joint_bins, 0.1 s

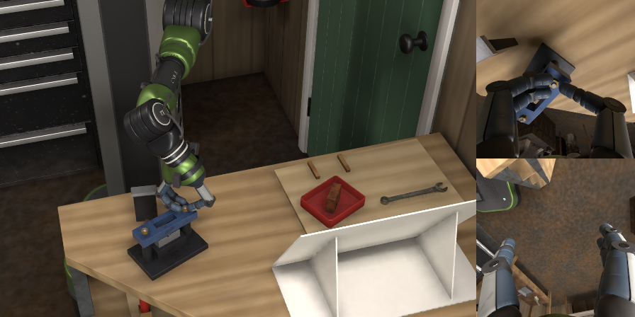R joints -2 55 20 1 -115 2, 661 -198 184, 0 0 -100, 100 0 0, 126, tips 0 -75 146, 12 74 147, -12 74 147. L joints -6 9 82 -40 -85 -97, 543 244 101, 1 0 -100, 26 97 0, 8, tips 0 13 129, 12 -12 130, -12 -12 131. Torso joints 828. Base. Camera 1667 448 1285, -74 -6 -67, -8 100 0

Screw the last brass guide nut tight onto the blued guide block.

128 129 126 128 129 128 255 128 128 128 128 128 128 128 128 128 128 128 128 128 128 129 0 128 127 128 128 129 128 128 129 128 128 128 128 128
